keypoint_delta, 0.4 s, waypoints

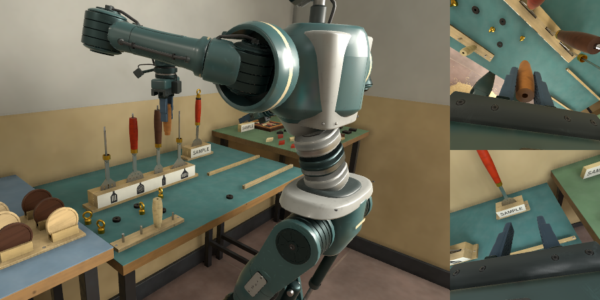R 102 295 1394, -60 50 63, 73 0 69, 42. L -174 221 1040, 1 100 3, 25 -3 97, 26. Base. Camera 502, 1 30 95, 100 -4 0

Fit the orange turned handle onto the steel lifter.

L525441647502501477508500531 B500500500
